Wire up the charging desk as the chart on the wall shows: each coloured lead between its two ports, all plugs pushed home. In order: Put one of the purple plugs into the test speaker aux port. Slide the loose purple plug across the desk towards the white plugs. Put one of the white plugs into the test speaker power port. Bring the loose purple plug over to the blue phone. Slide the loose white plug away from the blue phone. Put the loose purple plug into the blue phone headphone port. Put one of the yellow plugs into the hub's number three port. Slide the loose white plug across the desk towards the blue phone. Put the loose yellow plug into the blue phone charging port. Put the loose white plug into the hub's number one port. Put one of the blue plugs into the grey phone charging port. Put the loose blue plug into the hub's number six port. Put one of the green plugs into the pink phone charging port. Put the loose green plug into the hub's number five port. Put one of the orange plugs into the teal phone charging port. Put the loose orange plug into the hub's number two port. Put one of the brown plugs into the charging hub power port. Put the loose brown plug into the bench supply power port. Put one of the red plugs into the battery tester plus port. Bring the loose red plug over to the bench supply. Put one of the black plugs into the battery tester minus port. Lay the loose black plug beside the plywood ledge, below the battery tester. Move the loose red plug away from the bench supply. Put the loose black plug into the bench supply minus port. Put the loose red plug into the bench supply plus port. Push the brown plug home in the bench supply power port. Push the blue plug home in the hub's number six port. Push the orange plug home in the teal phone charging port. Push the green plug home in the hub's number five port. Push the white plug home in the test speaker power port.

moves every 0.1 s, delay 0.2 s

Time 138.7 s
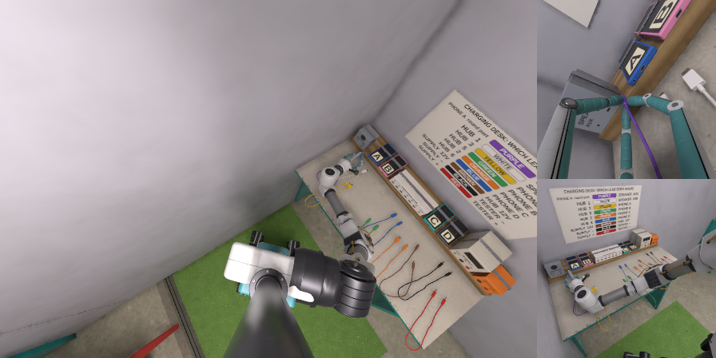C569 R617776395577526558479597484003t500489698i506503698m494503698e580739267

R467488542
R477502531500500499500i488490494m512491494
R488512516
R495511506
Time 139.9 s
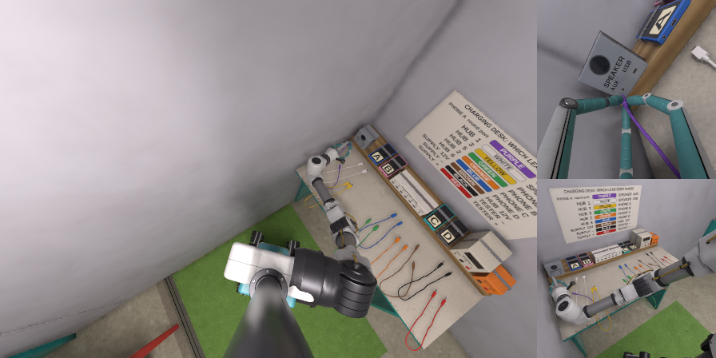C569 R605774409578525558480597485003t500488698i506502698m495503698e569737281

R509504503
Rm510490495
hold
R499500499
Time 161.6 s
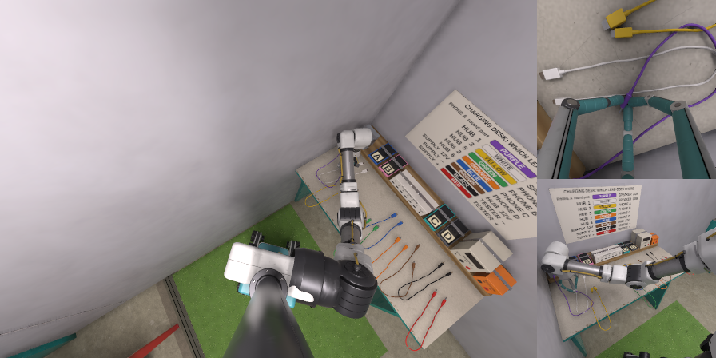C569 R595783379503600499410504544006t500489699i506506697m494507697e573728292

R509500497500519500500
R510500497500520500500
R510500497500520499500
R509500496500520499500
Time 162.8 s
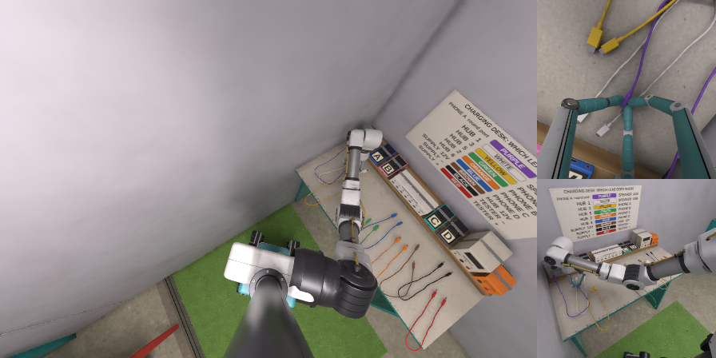C569 R605784377502600497457504590006t500489699i506506697m494507697e571726294

R503509498t500502500i499499500m501499500
Rt500499500i501500500m499500500
R500502499t500499500i501500500m499500500
Rt500498500i502501500m498501500
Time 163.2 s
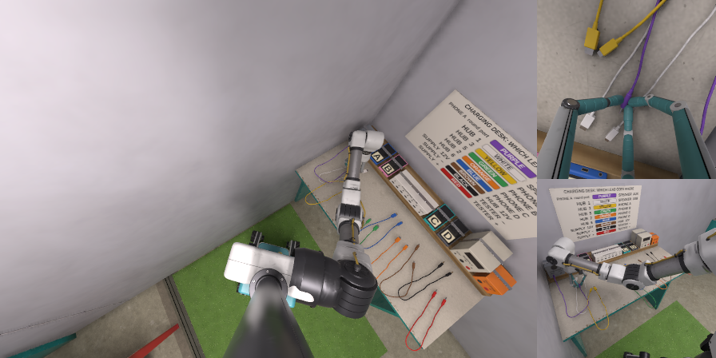C569 R607786376501600497463504593007t500488700i506507698m494507698e571726294

Rt500498500i502501500m497501500
Ri502501500
Rt500498500
Rt500498500
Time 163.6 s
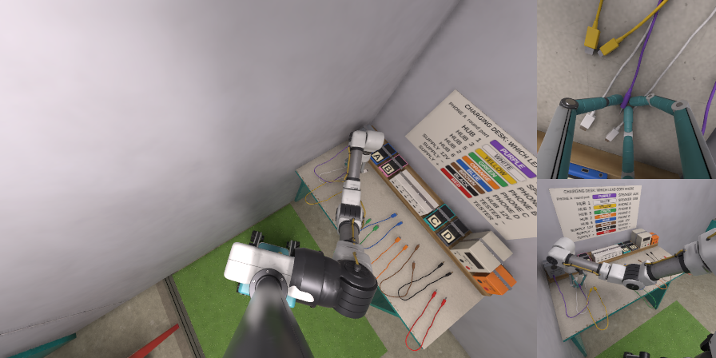C569 R607786376502600497463504593012t500486699i508508698m491508698e571726294

R499500499
R499499499m501500500
R499496499
R499491500i501500500m499500500
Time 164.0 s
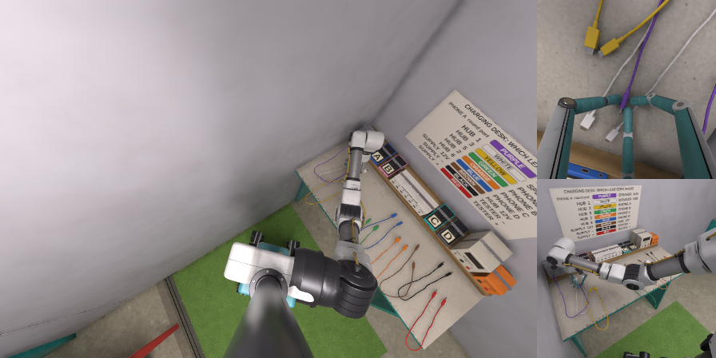C569 R607786376502600497463504593014t500485699i509508698m491509698e571726294

R499483500i503500501m497500501
R499477500i504500501m496500501
R499480499t500499500m497500501
Ri502500501m498500501
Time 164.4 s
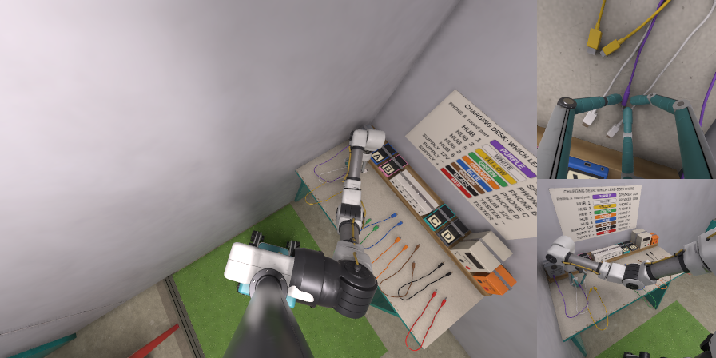C569 R607782376502600497463504593016t500485699i511508698m489508698e572726295

Rm498500501
Ri501500501
hold
hold
R497498500499493497500t500498500i502501500m498501500
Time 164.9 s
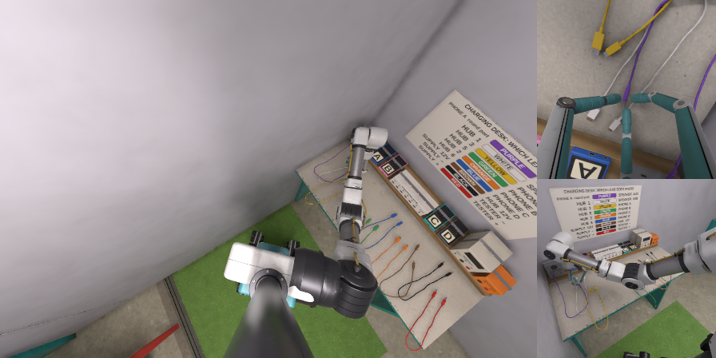C569 R607779376501600497463504593019t500484699i514508700m486508699e572725295

R496496501497486494500
R495494502496480492500
R495493502496479492500
R495494502496478492500
R496494501496478492500
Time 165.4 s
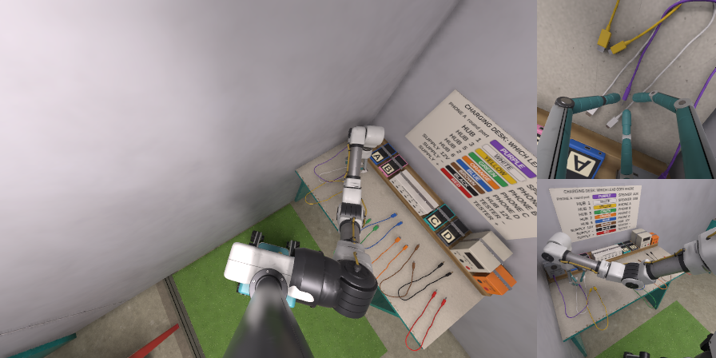C569 R607777377508599494450509586023t500482699i516509700m484509699e572725295

R496494501496478492500
R496494501496478492500
R495494501496478492500
R495494501495478492500
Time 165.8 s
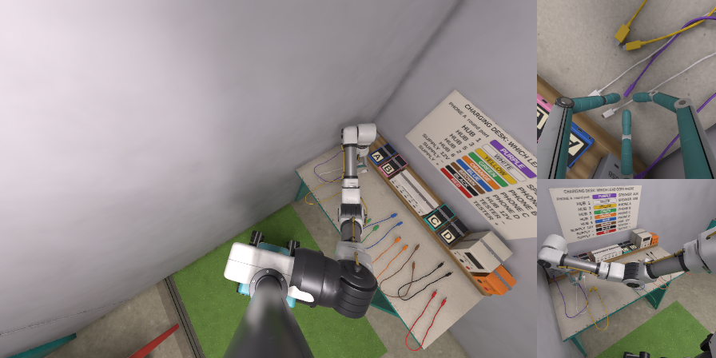C569 R607775377519598493431518570023t500482699i516509700m484509699e574725294

R495494501495478492500
R495494501496478492500
R495494501496478492500
R495495500496479491500
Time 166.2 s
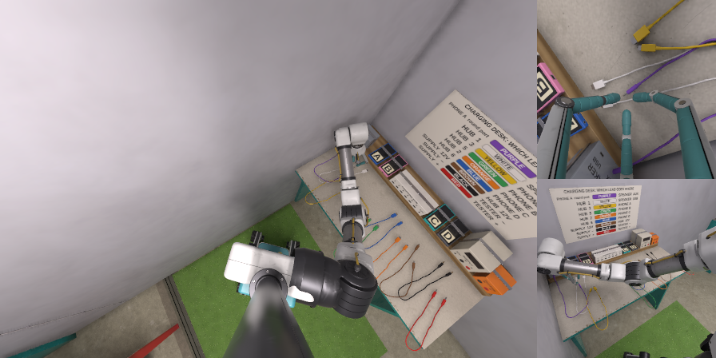C569 R606773378530595494418529549023t500482699i516509700m484509699e576725293

R496494500496479491500
R496495500496478492500
R496494500496478492500
R496495500496478492500
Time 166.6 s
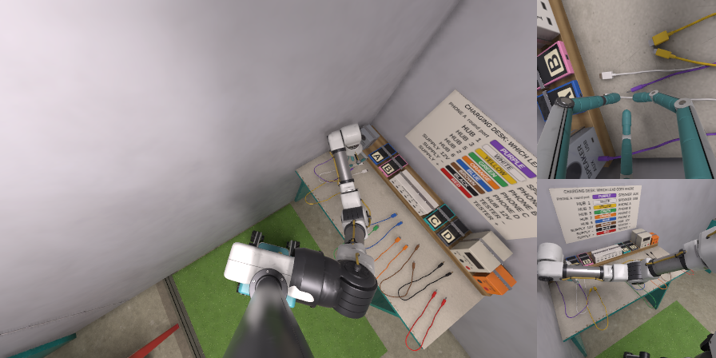C569 R606771379540592499412539526023t500482699i516509700m484509699e579726290

R496495500496478492500
R496495500496478492500
R496494500495478492500
R496494500496480492500
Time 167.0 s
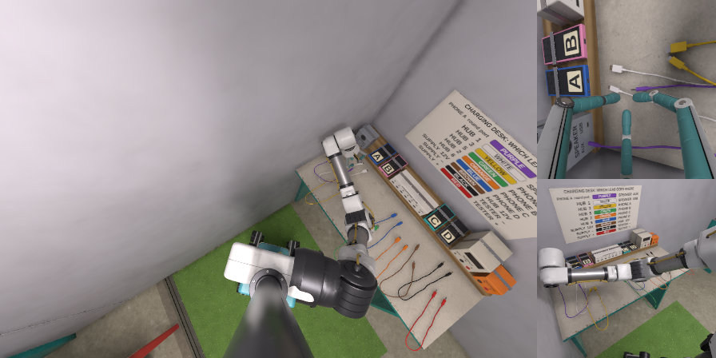C569 R606768379548588506412548501023t500482699i516509700m484509699e583726286

R497496500497486495500
R498498499499492497500
hold
hold
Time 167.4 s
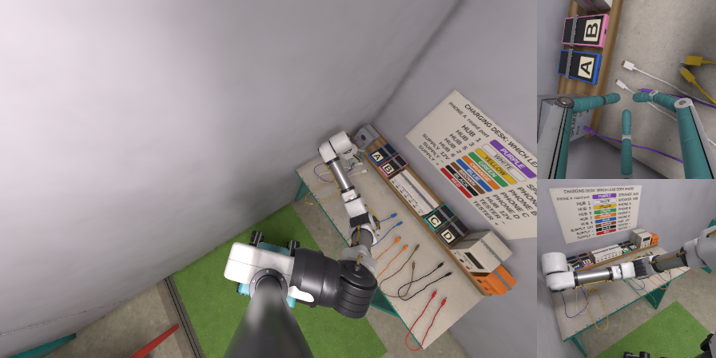C569 R605766380553584513418554481023t500482699i516509700m484509699e587726284

hold
R506506501
R513512503499501500500
R524521506
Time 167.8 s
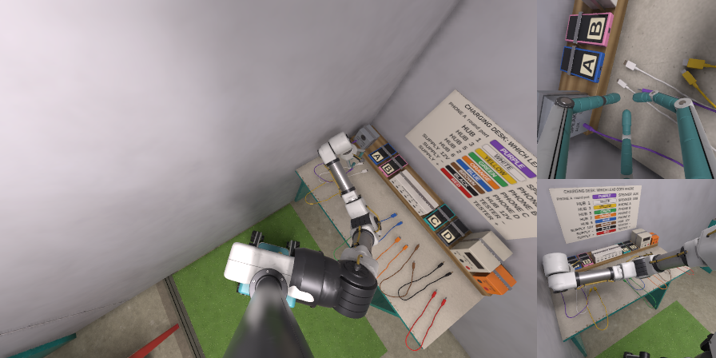C569 R605766380553584514419555480023t500482699i516509700m484509699e587726284

R531527508500502500500
R534532509
R532533508
R523531505
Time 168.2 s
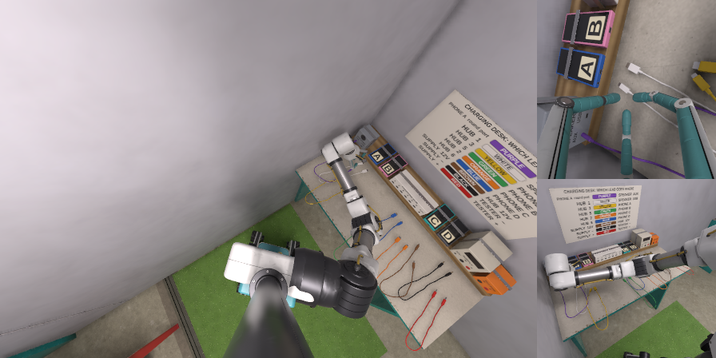C569 R613773382553584512418554481024t500482699i516509700m484509699e588725284

R513527502500500500500
R504520501
R500513500t500502500i497498500m502498500
R499507499t500504500i495497500m504497500
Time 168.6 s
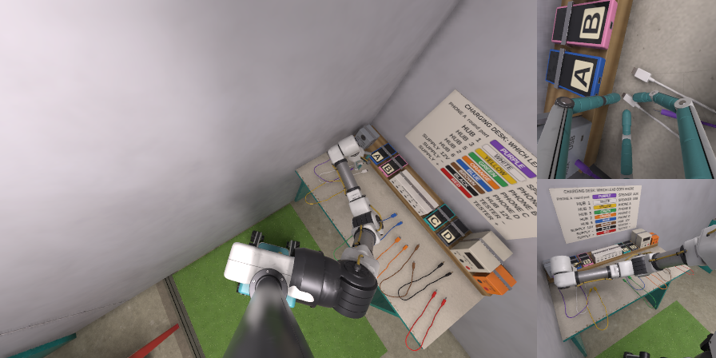C569 R621783384553584511418554481024t500482699i516509700m484509699e587725285

R499505499t500504500
Rt500504500i496499500m504499500
R499504499t500504500m504500500
Rt500502499i495500499m504500499
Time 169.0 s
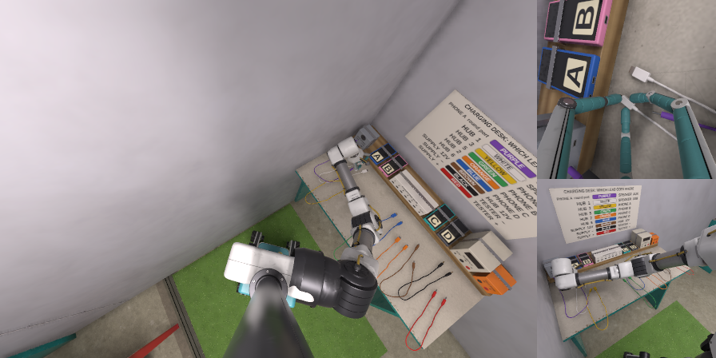C569 R621785385553584512418554481014t500486699i512505699m488505699e587725285

Rt500501499i494500498m505500499
R500499499
R499493498i495500499
R495484496
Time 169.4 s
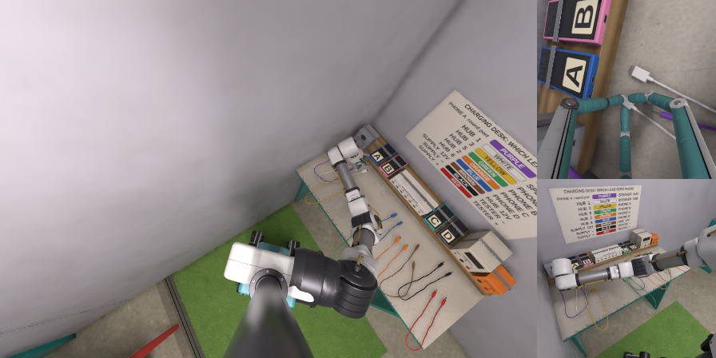C569 R621786385553584512418554481010t500489698i511503699m489503698e588725285

R491478495
R491482495
hold
hold
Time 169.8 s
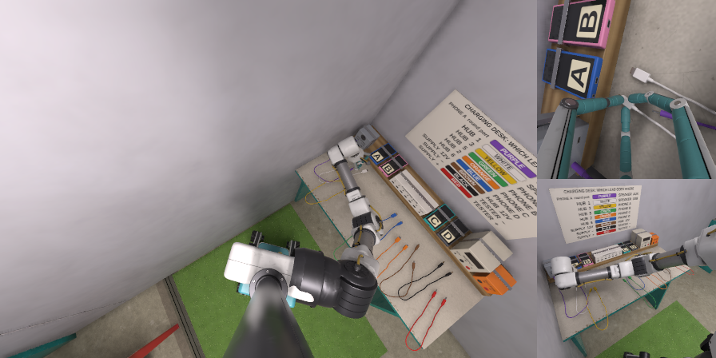C569 R619781384553584512418554481010t500489698i511504699m489505699e588725284

R499499499
hold
hold
R497489498500498501500
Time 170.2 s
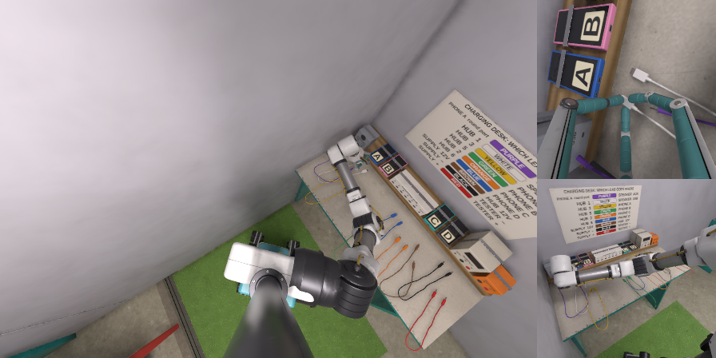C569 R619779383553584512418554481010t500489698i511504699m489505699e588725284

R497478497499496502500
R506467500498491505500
R519466505497486508500
R535476513497483510500
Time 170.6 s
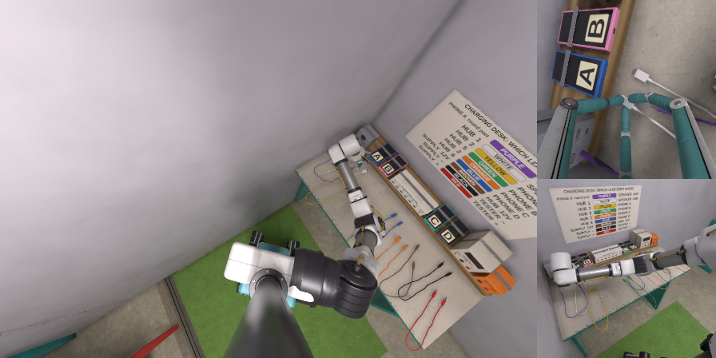C569 R618774383550585513418552477010t500489698i511504699m489505699e591723283

R542490519497482511500
R531505515497485509500
R514513507498490506500
R500513500499494503500i497500499m503500499
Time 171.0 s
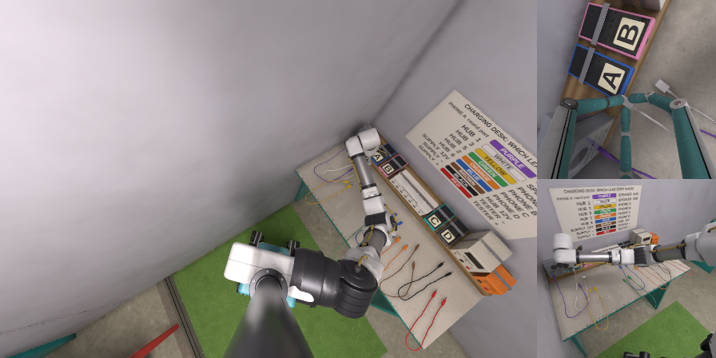C569 R629769388537591518418541460010t500489698i511504699m489505699e598716285

R497508498t500497501i501503500m500502500
R496503498t500495501i503504500m497504500
R496503498t500495501i503504500e497503499
R495503497t500493501i505504500m495504500
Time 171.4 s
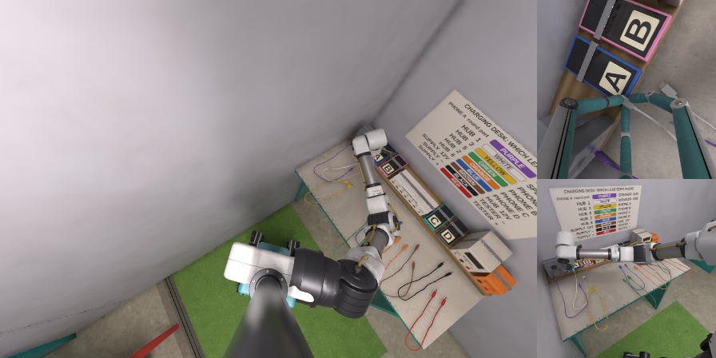C569 R629772389534592519419539455014t500486699i512506699m488506699e599716284

R495503497501500499500t500493501
R496503497504500493500m498501500
R496505497507499487500
R496506497509498483500
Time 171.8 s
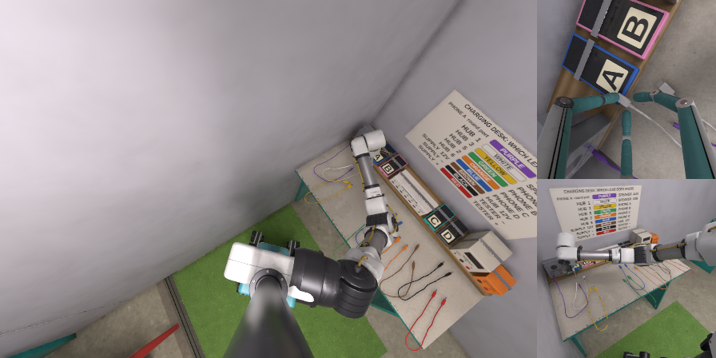C569 R628773388535591520420541455028t500479700i517510699m483510699e598718282

R496507496510498481500
R496506497511498481500t500501499
R496506497511497482500
R496504498508498487500t500502499
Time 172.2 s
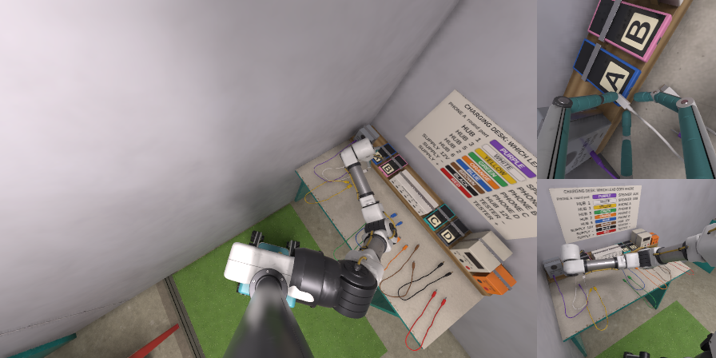C569 R629774388552580530431560460028t500478700i517510699m483510699e598723275

Rt500502500
hold
R499501500t500502500
Rt500502500
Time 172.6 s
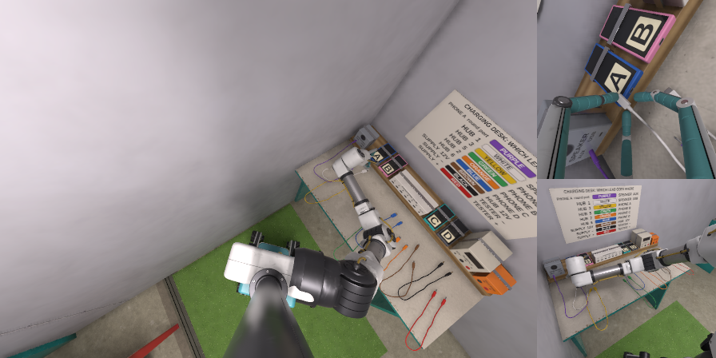C569 R629775388560571536439570463027t500480699i517510699m483510699e598725272

hold
R499501499501500499500t500500501i498499500m502499500
R498503499503500495500t500499500i496498500m504498500
R498505498506500490500
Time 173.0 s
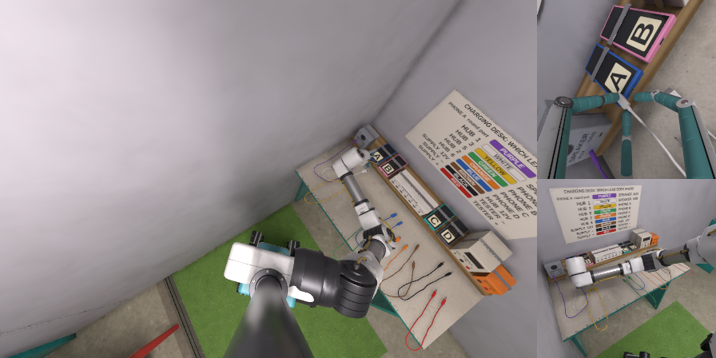C569 R629775388560571537439571463026t500480700i517510699m483510699e597725272

R497505499508499486500i497498500m504498500
R497506499510499485500i497498501m503498501
R496506499510499484500i497498500m503498500
R497506499510500485500i496498500m504497500
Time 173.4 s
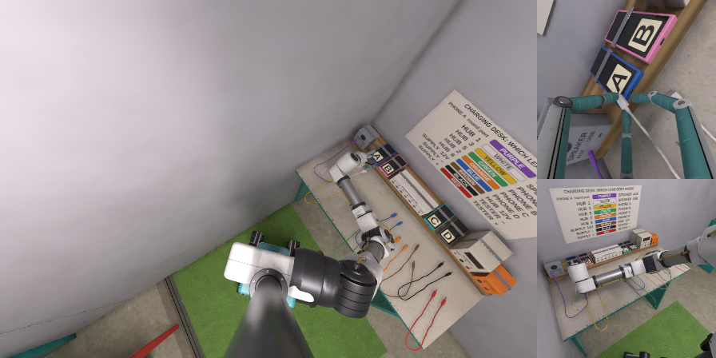C569 R629776388569559542449580469020t500479700i513507699m488507699e596728269

R497505499507500489500i495497500m505497500
hold
Ri496497500m504497500
Ri495497500m505497500
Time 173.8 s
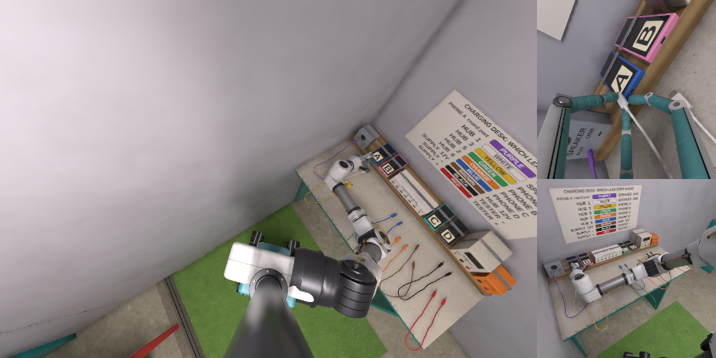C569 R629776389576546546461589476012t500478700i507504700m493504700e594730268

R499499499t500503499i497499499m503498499
R498497499t500507498i493496496m508496496
R490497494501500499500t500507498i492496496m508495496
R480496491502500497500t500506498i491496496m509496496
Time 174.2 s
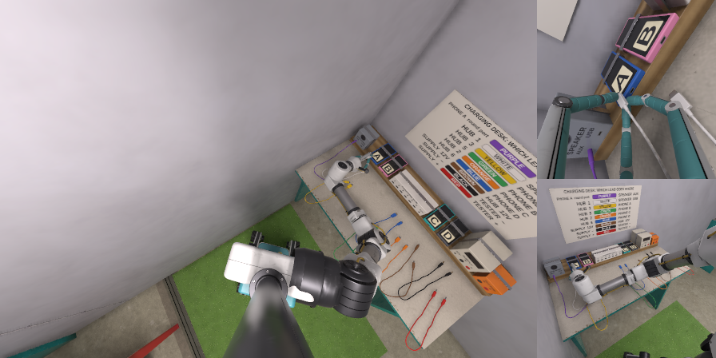C569 R629776388576545547461589476007t500481699i505502699m495502699e594730268

R469493500503500495500t500505499
R462489516504500493500t500506499i490496496m510495496
R461487533505500491500t500507498i488495495m511494495
R465490540505500491500t500508498i487494495m513493495
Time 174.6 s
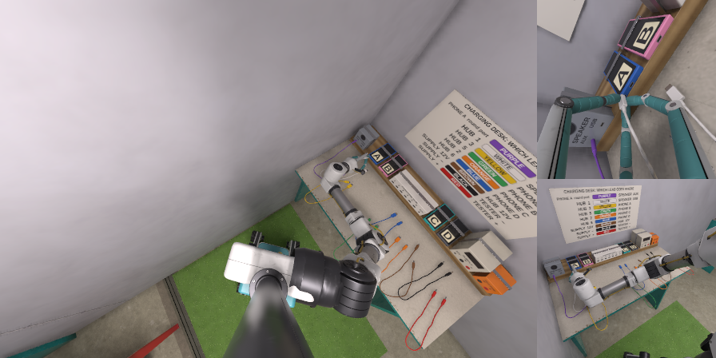C569 R621773389578541548465591479004t500483698i505501699m496501699e590732269

R475500533504500493500t500509497i485493494m515493494
R485510520503500496500t500510497i484492493m516492493
R493513508t500511496i483491492m517491492
hold
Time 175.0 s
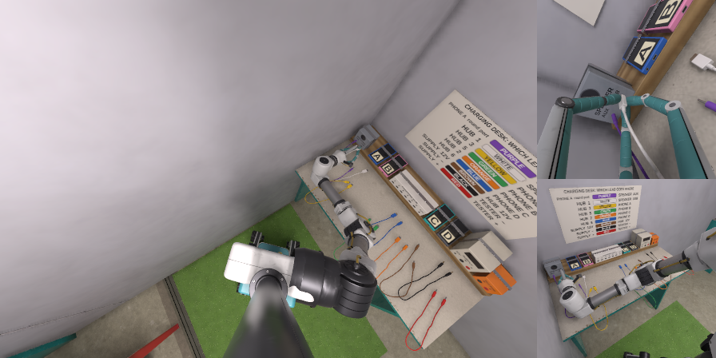C569 R612772400581532549473595484003t500484698i504501699m496501699e581733279

hold
R499501499500499500500
hold
hold
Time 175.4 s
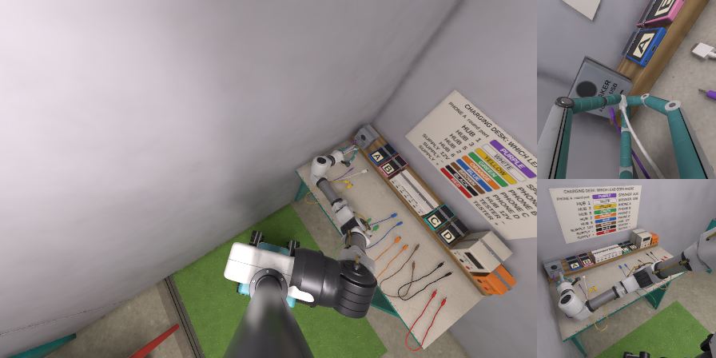C569 R612774400581531550473595484003t500484698i504501699m496501699e579733280

R504504500502494498500t500517494i475487487m525487487
R509507501504489496500t500518494i474486487m526486486
R513508501504487495500t500519493i473486485m528485485
R512506503504489497500t500520493i472485485m529485484
